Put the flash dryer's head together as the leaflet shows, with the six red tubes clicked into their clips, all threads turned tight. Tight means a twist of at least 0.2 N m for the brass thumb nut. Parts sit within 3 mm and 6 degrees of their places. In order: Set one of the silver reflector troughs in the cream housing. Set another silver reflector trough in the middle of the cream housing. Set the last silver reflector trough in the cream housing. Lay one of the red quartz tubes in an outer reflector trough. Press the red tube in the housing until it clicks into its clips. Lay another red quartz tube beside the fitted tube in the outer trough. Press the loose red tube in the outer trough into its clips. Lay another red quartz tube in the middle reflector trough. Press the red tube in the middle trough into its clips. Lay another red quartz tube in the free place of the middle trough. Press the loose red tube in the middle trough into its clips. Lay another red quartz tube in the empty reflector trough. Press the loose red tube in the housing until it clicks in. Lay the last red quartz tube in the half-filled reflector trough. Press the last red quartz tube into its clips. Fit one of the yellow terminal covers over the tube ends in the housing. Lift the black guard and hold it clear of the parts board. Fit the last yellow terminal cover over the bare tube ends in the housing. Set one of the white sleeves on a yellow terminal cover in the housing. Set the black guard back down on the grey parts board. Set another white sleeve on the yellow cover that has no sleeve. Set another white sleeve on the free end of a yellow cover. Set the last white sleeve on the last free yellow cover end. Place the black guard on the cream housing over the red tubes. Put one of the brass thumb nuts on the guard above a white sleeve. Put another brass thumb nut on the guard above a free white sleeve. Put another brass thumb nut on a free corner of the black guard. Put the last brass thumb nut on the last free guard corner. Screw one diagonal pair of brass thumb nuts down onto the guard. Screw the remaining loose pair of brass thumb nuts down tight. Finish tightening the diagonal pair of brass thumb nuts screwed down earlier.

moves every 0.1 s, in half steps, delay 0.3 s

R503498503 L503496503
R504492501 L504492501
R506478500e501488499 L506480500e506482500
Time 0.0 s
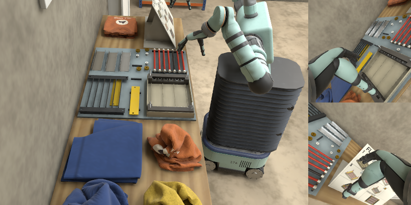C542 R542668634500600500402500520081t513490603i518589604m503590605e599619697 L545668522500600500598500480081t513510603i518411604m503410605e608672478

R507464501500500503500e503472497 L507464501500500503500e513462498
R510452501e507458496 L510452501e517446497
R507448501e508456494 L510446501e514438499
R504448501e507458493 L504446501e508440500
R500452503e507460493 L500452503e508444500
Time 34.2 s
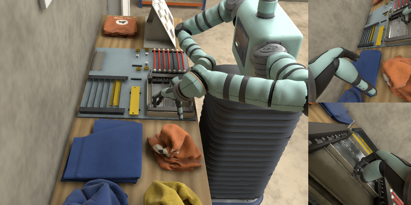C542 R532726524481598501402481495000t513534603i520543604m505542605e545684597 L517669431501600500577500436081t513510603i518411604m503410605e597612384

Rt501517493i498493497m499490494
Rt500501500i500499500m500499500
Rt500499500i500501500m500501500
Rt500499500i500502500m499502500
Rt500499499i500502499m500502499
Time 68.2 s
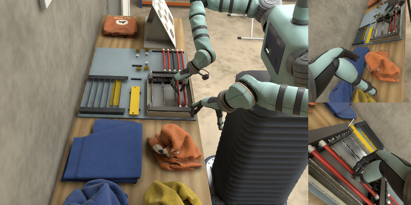C542 R537720524500600502400500499005t513531604i520549605m505548605e558637587 L547669421500600500577500436081t513510603i518411604m503410605e628612374

R501510501t501510497i499495498m500496498
R501510501t503522490i497490495m499490494
R504514501t505532481i496485492m499486491
R506518503m499486492
R503520503t504525486i497487494m500491495
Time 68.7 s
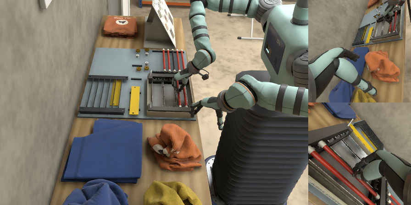C542 R537721524500600501400500500000t513536604i520543605m505542604e558638588 L547669421500600500577500436081t513510603i518411604m503410605e628612374

R503524506t503520489i498489495m500493496
R503524506t502515493i499492497m500496498
Rt502510495i500493497m501498499
Rt500504498i499495498m501501501
Rt500502499i500496498m501502501
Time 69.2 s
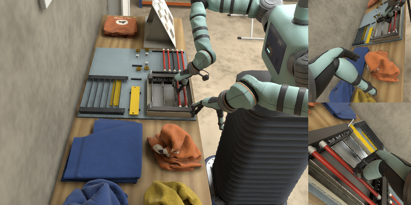C542 R537721523499600500400499500000t512538603i518544605m504539603e558639588 L548669421500600500577500436081t513510603i518411604m503410605e628612374

hold
R500504506e500496497
R502472510e502472507
R496456534500500497500t499503499i499497499m500503501e513458534
R490464570500500492500t499497500i500502500m500506501e529458565
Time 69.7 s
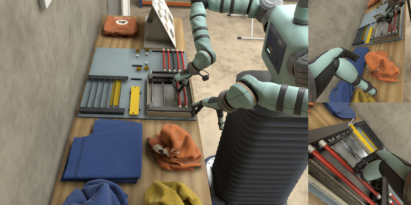C542 R537722524499600500400499500000t514537603i520545605m505538602e558639588 L547669421500600500577500436081t513510603i518411604m503410605e628612374

R485482595499500486500t499491501i500506500m501510502e541464579
R484498605499500486500t499489501i500507500m500511502
R481504605499500486500t499491501
R478506605499500486500
R480508604499500486500
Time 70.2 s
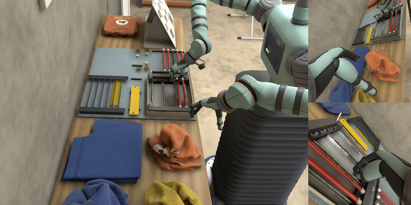C542 R534715537506600500400506500000t514535603i520546605m505545604e563630600 L547669421500600500577500436081t513510603i518411604m503410605e628612374

R480506604501500487500e537480534
R480506604501500487500e531478526
R481506605502500486500e526488522
R482508604501500484500
R480506604499500486500
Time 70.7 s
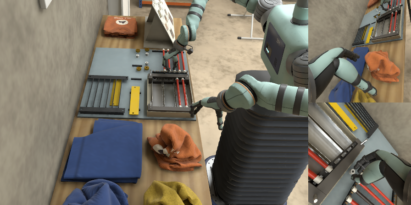C542 R529717565519598500402519500013t513526604i520552605m505552605e576625616 L547669421500600500577500436081t513510603i518411604m503410605e628612374

R482506593500500489500
R487502570503500491500
R493500543503500494500
R499498518
hold
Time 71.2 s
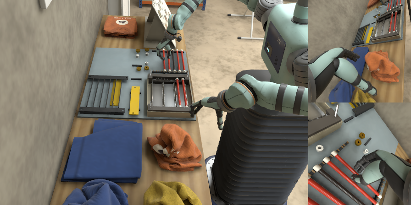C542 R523720595532595499405532501013t513526604i520552605m505552605e583624622 L547669421500600500577500436081t513510603i518411604m503410605e628611374

hold
hold
hold
hold
R501498499
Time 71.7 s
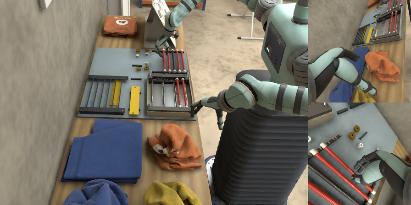C542 R522720599534594500406534501013t513526604i520552605m505552605e583625622 L547669421500600500577500436081t513510603i518411604m503410605e628611374

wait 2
R503498500
hold
R503500500
R501516499
R501530499
R503532500
R501524501
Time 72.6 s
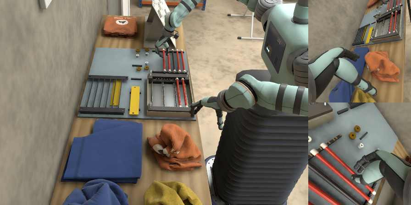C542 R522720599534594500406534501013t513526604i520552605m505552605e583625622 L547669421500600500577500436081t513510603i518411604m503410605e628611374

R501512501
hold
hold
Rt500502500i500498500m500497500
R503498500t500504500i499496500m500495500
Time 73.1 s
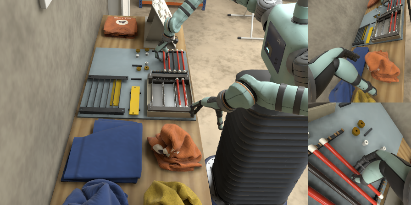C542 R522728599534594500406534501013t513526604i520552605m505552605e581629620 L547669421500600500577500436081t513510603i518411604m503410605e628611374

Rm500495500
Rt500504500i500496500m500495500
Rt500499500i500495500m500500499
Rt500502499i500499500m500498499
Rt501507498i499498499m500496498
Rt501511497i499497498m500494498
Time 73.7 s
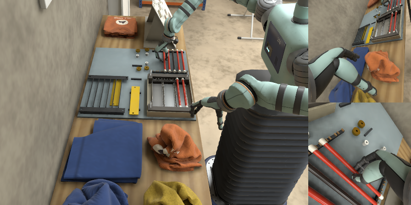C542 R522728599534594500406534501007t513528605i520549605m505548606e581629620 L547669421500600500577500436081t513510603i518411604m503410605e628611374

Rt501511497i499496498
Ri499495498m499494497
hold
hold
R503464494t501510497
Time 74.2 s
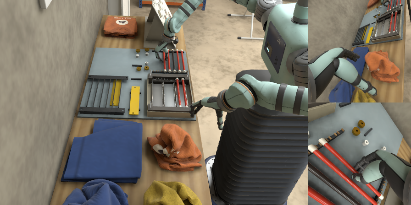C542 R522728599534594500406534501006t513530604i520548605m506548606e581629620 L547669421500600500577500436081t513510603i518411604m503410605e628611374

R502434483499500501500
R508442450499500507500e503462497
R513464416500500511500
R512480396501500514500
R512488391501500514500
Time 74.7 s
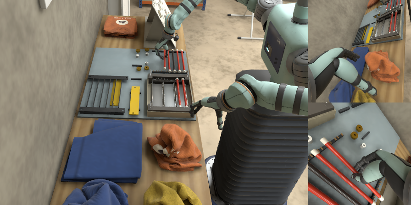C542 R522721597534594500406534501005t513530604i520548605m505547605e583625622 L547669421500600500577500436081t513510603i518411604m503410605e628611374

R513492392499500513500
R515492393498500514500
R515494393499500516500
R516494392499500516500e453516448
R515494393498500514500e450514434
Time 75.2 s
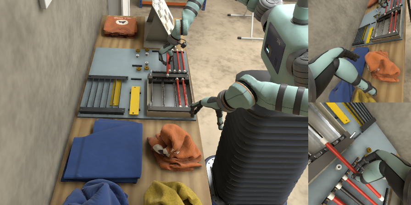C542 R525716570522598501402522501005t513529604i520548605m505547605e577622616 L547669421500600500577500436081t513510603i518411604m503410605e628612374

R515492393499500513500
R515492393499500516500
R515496399498500514500
R510510427499500510500
R507522460500500506500
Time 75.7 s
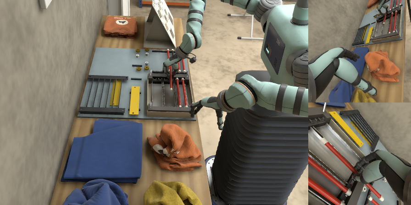C542 R528715541508600500400508500005t513529604i520548605m505547605e564626600 L547669421500600500577500436081t513510603i518411604m503410605e628612374

R504516484
hold
R502498504
Rt500511496m500495498
hold
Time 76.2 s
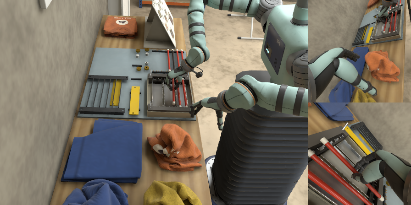C542 R530718523500600500400500500005t513529604i520548605m505547605e557633586 L547669421500600500577500436081t513510603i518411604m503410605e628612374

hold
hold
R502496504
hold
hold
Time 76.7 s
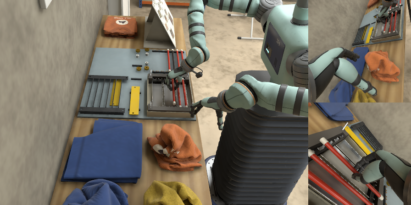C542 R530718523500600500400500500005t513530604i520548605m505548605e557633586 L547669421500600500577500436081t513510603i518411604m503410605e628612374

R501498501
hold
R501504501
R501518501501498501500
R501526501e497516489
R503522500500498500500
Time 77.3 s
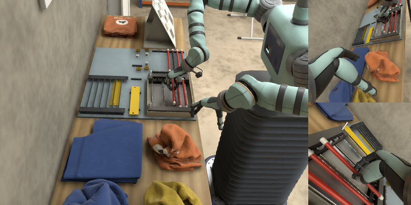C542 R530718524500600500400500500005t513530604i520548605m505548605e557633586 L547669421500600500577500436081t513510603i518411604m503410605e628612374

R501514501
hold
hold
Rt501508498i499496499m500496499
Rt500503500i500499500m500499500
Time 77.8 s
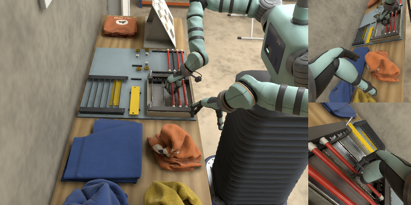C542 R529724524500600501400500499005t513530604i520548605m505547605e557637585 L547669421500600500577500436081t513510603i518411604m503410605e628612374

Rt500499500i500501500m500501500
Rt500499500i500501500
Rt500498500i500502500m500502500
Ri500502500
hold
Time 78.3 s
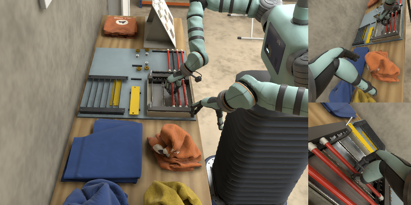C542 R529724524500600501400500499008t513528605i520549605m505549606e557637585 L547669421500600500577500436081t513510603i518411604m503410605e628612374

Rm500503500
Ri500501500
Ri500501500
R501494501
R501486501
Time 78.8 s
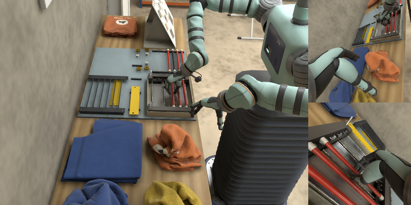C542 R529724524500600501400500499012t513527605i520551605m505551606e557637585 L547669421500600500577500436081t513510603i518411604m503410605e628612374

R503478503t500504500i500497500m500496500
R504478501500502500500t500506500i500495500m500494500
R504482501497504500500i500495500m500494500
Rt500505500i500495500m500494500
R503496503500500500500t500505500i500495500m500494499
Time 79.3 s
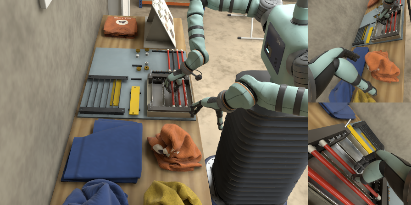C542 R530721524500600501400500499010t513528605i520550605m506551606e557635585 L547669421500600500577500436081t513510603i518411604m503410605e628612374

R503502503t500504499i500498500m500497499
R501508501t502515494i498492497m499492496
R501510501t503527486i496486493m498487492
R503512503t504529484i496485493m498486492
R506516503t502520490i497490495m499491495
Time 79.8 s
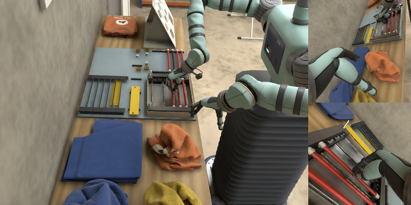C542 R530721524500600500400500500000t513536604i520543605m505542605e557635586 L547669421500600500577500436081t513510603i518411604m503410605e628612374

R503520503t501514493i497493497m499494497
R502524504t501509496i498496498m500497499
Rt500503499i498498499m501500501
R502526504
hold
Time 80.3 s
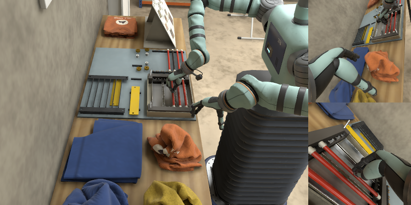C542 R530721523499600499400499500000t513539603i521543605m505539603e557636586 L548669421500600500577500436081t513510603i518411604m503410605e628612374

hold
hold
R502490510
R502462521500500497500m500502501
R499458551500500494500t499501499i500499499m500503500e519454545
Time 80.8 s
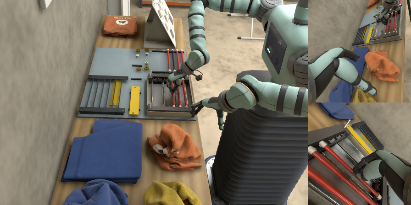C542 R530721523499600500400499500000t513537604i520544605m505537602e557636586 L548669421500600500577500436081t513510603i518411604m503410605e628612374

R502472583500500489500t499494500i500504500m500508501e532460568
R504490602499500486500t499489501i501507500m500512501e541470579
R502500606499500486500i501507500
R498506605499500486500i500505500
R495506605501500484500
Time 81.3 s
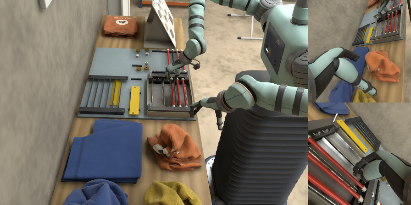C542 R530715537506600500400506500000t514535604i520546605m505544604e561629596 L547669421500600500577500436081t513510603i518411604m503410605e628612374

R497508606502500486500
R500506606501502487500e544484544
R501506605499502486500e538482533
R499506603499500486500
R498506605501500487500
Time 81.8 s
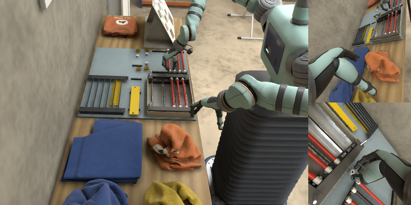C542 R529718565519598500402519500013t513527605i520552605m505552605e575624614 L547669421500600500577500436081t513510603i518411604m503410605e628612374

R499508600502500486500
R499504581502500489500
R501502558501498493500
R501500531
R502498510501500499500
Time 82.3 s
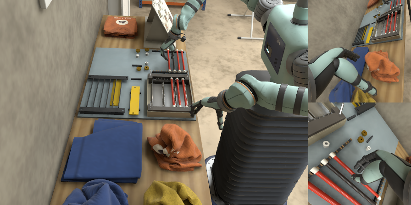C542 R529720593532595499405532501013t513527605i520552605m505552605e584621622 L547669421500600500577500436081t513510603i518411604m503410605e628612374

hold
hold
hold
hold
hold
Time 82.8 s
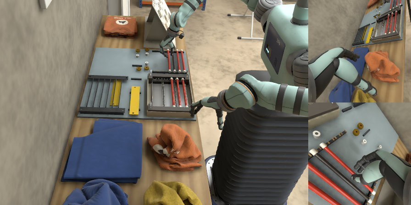C542 R529720599534594500406534501013t513527605i520552605m505552605e586622624 L547669421500600500577500436081t513510603i518411604m503410605e628612374

R503498497
hold
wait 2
R501516501
R501532501
R501532501
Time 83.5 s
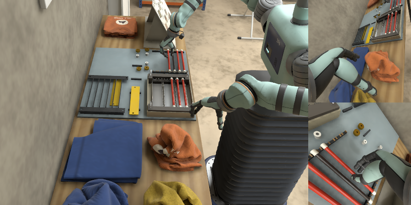C542 R529720598534594500406534501013t513527605i520552605m505552605e586622623 L547669421500600500577500436081t513510603i518411604m503410605e628612374

R501524501
R503512500
hold
hold
Rt500504500i500498500m500498500
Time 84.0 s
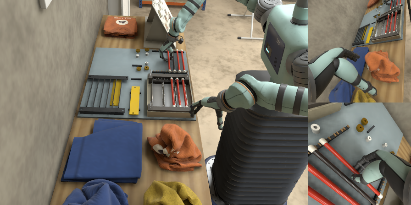C542 R529728599534594500406534501013t513527605i520552605m505552605e583626622 L547669421500600500577500436081t513510603i518411604m503410605e628612374

Rt500506500i500496500m500496500
Rt500506500i500496500m500496500
Rt500502500i500495500m500495500
Rt500504498i499499499m500499499
Rt501509497i499498499m500498499
Rt501514495i499497498m500497497
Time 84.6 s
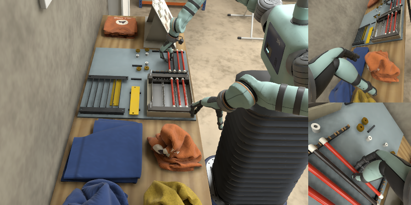C542 R529728599534594500406534501007t513530605i520550605m505550605e583626622 L547669421500600500577500436081t513510603i518411604m503410605e628612374

Rt501512496m500495498
Ri499495498
hold
hold
R500464494e506476500
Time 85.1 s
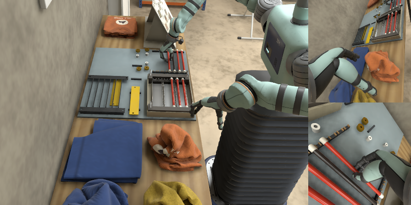C542 R529728599534594500406534501005t513532604i520550605m506550605e583626622 L547669421500600500577500436081t513510603i518411604m503410605e628612374

R499434483499500501500e513460501 Le497496500
R501442449499500507500
R500466415500500511500
R493480396501500514500
R492490391501500514500
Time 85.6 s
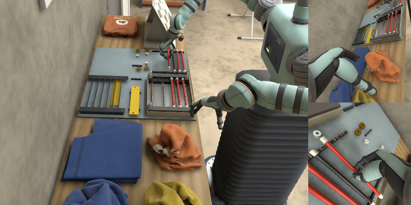C542 R528721597533594500406533501005t513532604i520550605m506550605e585622623 L547669421500600500577500436081t513510603i518411604m503410605e628611374

R493494393501500514500
R495492394498500514500
R496492393498500514500e451512449
R496492393499500516500e448514438
R496492393499500516500m499494497e451518435
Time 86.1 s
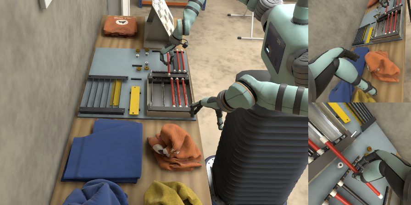C542 R526716570522598501402522501005t513532604i520550605m506550605e576621615 L547669421500600500577500436081t513510603i518411604m503410605e628611374

R495492391499500516500e452518428
R495494394499500516500e455520420
R495496400499500513500e462520421
R497510427499500510500e474524437
R500524462499498507500
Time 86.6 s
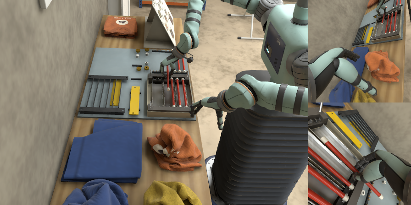C542 R524715537507600501400507501005t513532604i520550605m505549605e561626594 L547669421500600500577500436081t513510603i518411604m503410605e628612374

R502516486
hold
hold
hold
hold
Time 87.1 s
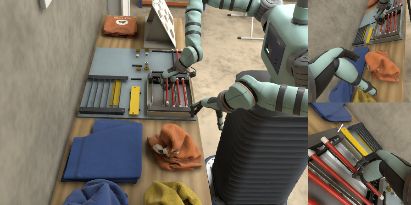C542 R523718523500600500400500500005t513532604i520550605m505549605e557631584 L547669421500600500577500436081t513510603i518411604m503410605e628612374

hold
R502498504
R500496506
hold
hold
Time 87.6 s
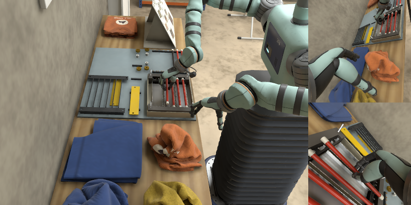C542 R523718523500600500400500500005t513532604i520550605m505549605e557631584 L547669421500600500577500436081t513510603i518411604m503410605e628612374

hold
R503512500500498500500
R504526501500496500500
R503526503
R503518503
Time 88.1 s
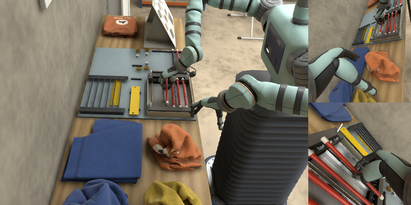C542 R523718524500600500400500500005t513532604i520550605m505549605e557631585 L547669421500600500577500436081t513510603i518411604m503410605e628612374

R501508501
hold
R504498501
hold
Rt500508497i500497499m500496498
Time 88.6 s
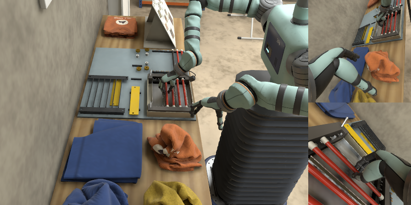C542 R523724524500600500400500498005t513532604i520549605m505549605e557636584 L547669421500600500577500436081t513510603i518411604m503410605e628612374

R501498501t500503500i500499500m500499500
Rt500499500i500501500m500501500
Rt500499500i500501500m500501500
Rt500498500i500502500m500502500
Ri500502500m500502500
Rt500499500
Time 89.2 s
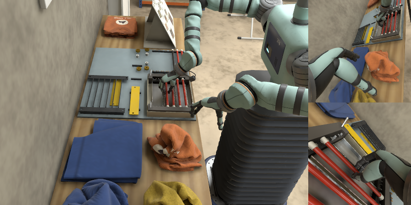C542 R523724524500600500400500498007t513530605i520550605m505550605e557636584 L547669421500600500577500436081t513510603i518411604m503410605e628612374

Rt500498500i499500500
R503494503i500499500
R501486501t500498500
R501478501t500504499i500499500m500498500
R501476501500502500500t500506499i500496500m500496500
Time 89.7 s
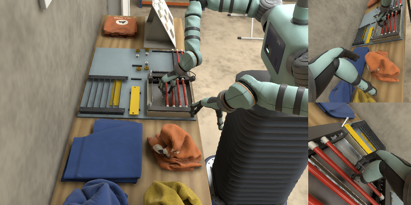C542 R523724524500600500400500498011t512528605i520552605m505552605e557636584 L547669421500600500577500436081t513510603i518411604m503410605e628612374

R500480503500506500500t500506500m500495500
R500488503i500496500m500495500
R501496501t500503500i500496500m500495500
R501502501t500504500i500496500m500495500
R503508503i500495500m500496500
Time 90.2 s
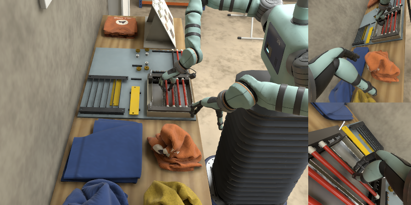C542 R523720524500600500400500500004t512532604i520549605m505549605e557633585 L547669421500600500577500436081t513510603i518411604m503410605e628612374

R503510503t500503499i500499499m500498499
R504512501t501508497i499497499m500496498e497506492
R504516501t501507497m500497499
R504520501
R504522501
